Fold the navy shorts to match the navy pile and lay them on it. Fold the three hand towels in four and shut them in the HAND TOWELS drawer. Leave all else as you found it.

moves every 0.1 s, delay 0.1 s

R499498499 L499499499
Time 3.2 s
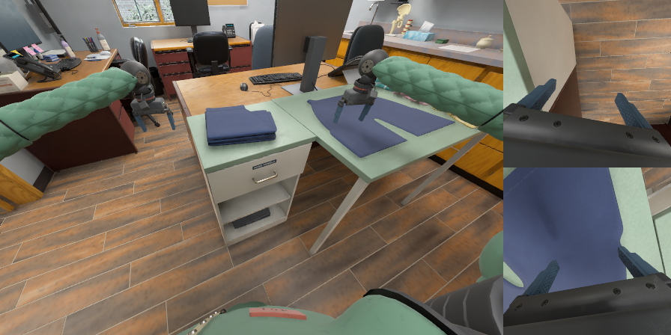C545 R608593418500600500401500486110e677553312 L401600410500600500401500485110e333560304 E492544

E491500
E468501
E435502
E401503
E373503
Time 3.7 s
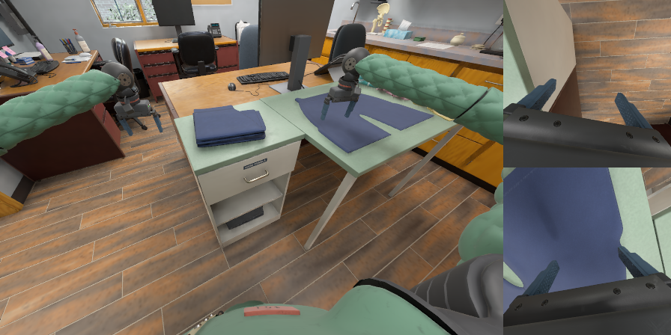C545 R588593428500600500403500475110e667553330 L382600399500600500403500475110e327559286 E486545

E359503
E359503
E373503
E400503
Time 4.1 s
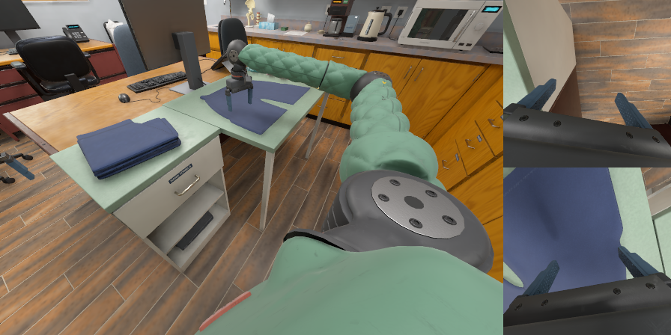C546 R473593444500600500430500429110e591553401 L312600312500600500430500429110e323559186 E455545

E436502
hold
hold
hold
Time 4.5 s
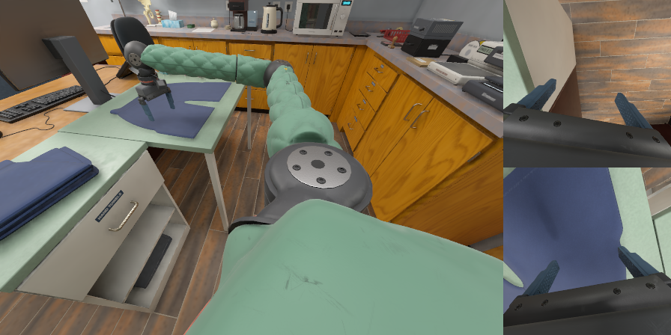C546 R402593421500600500458500409110e528553421 L295600242500600500458500409110e348559128 E435546

hold
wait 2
E502500
E514502
E539505
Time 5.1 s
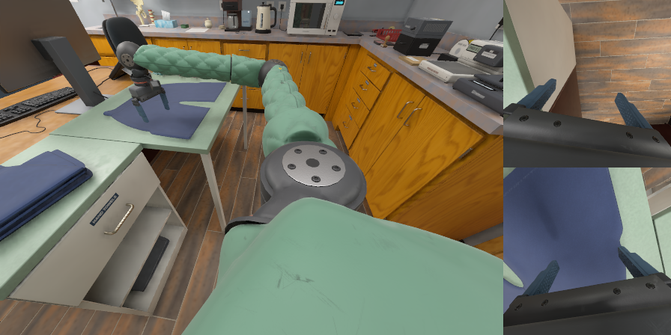C546 R399593420500600500460500409110e525553421 L295600240500600500460500409110e350559126 E434546

E572509
E606513
E632517
E647519
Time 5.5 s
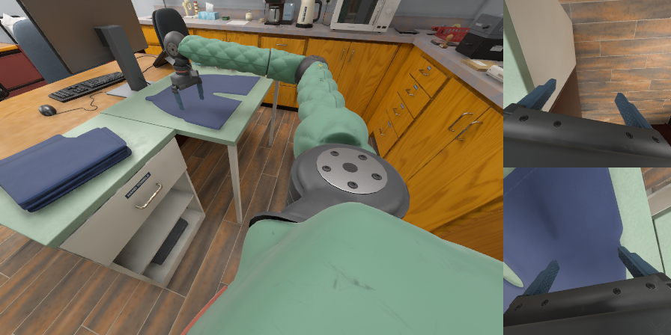C548 R447592439500600500439500421110e570552411 L303599289500600500439500421110e330558165 E448548

E650520
E639518
E616515
E585511
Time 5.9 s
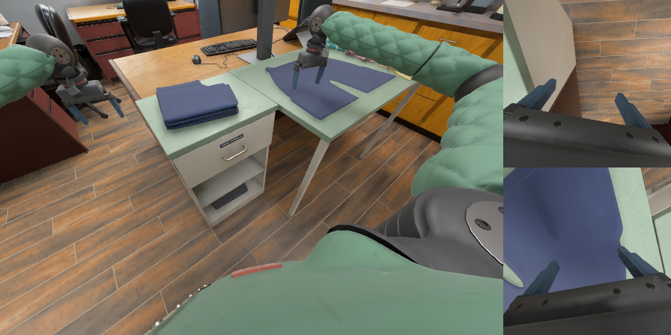C552 R577591434500600500405500470110e662551340 L374598394500600500405500470110e324557278 E483552

hold
hold
hold
hold
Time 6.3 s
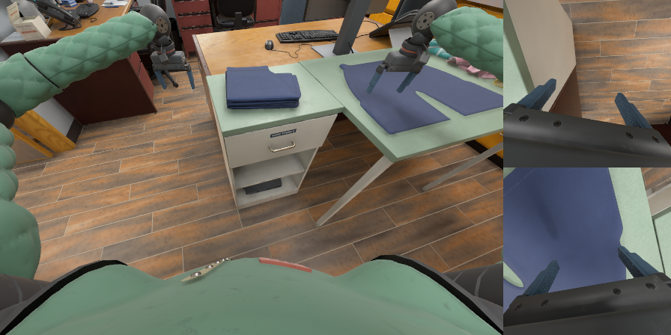C555 R632590405500600500400500499110e686550291 L425597424500600500400500499110e345556328 E499554

hold
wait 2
L500498499
R499495499 L500496499
R499491499e497495506 L499492499e504496504
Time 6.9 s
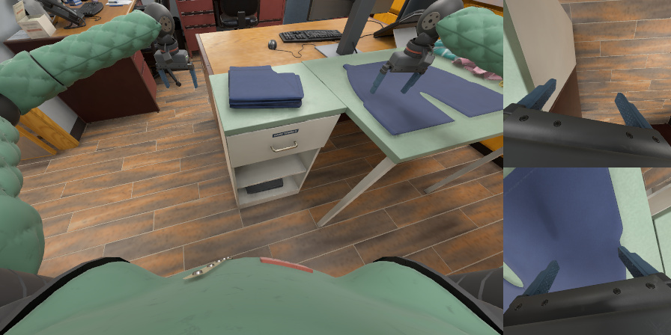C555 R633590404500600500400500499110e686550290 L427597425500600500400500499110e346556329 E500554

R499487499e497489506 L499487499e504490504
R499483499e497486506 L499483499e504486503
R499479498e497483506 L499480499e504483503
R499476499e497479507 L499477499e505480504
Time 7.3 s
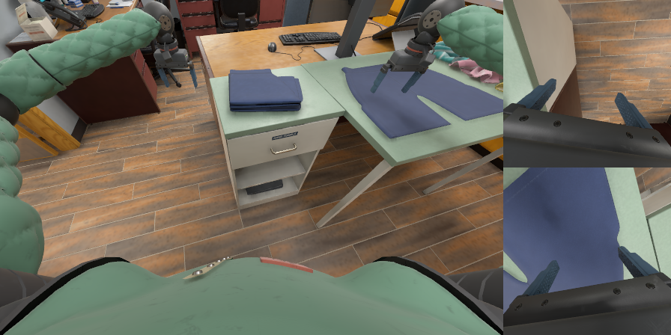C555 R633590404500600500400500500110e687551289 L427596425500600500400500499110e345557329 E500554

R500472499e497477507 L499473499e505479504
R499469499e497477507 L499470499e505478505
R499472499e497479507 L499473499e505479505
R499477499e497482507 L499478499e505482504
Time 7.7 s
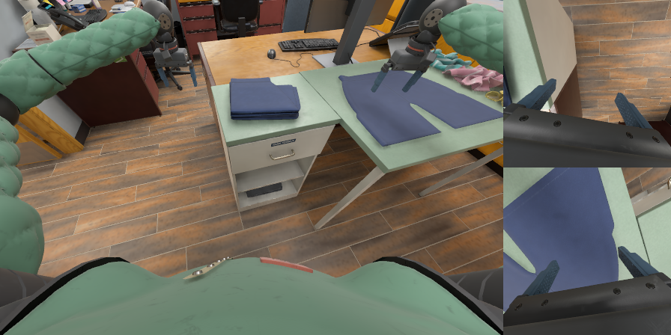C555 R633588404500600500400500499110e687551289 L427595425500600500400500499110e345557329 E500554

R499477499e497481507 L499478499e505481504
R499476499e497479507 L500476499e505479504
R499475499e497478507 L499475498e504478504
R499478499e497481507 L499479498e505482504
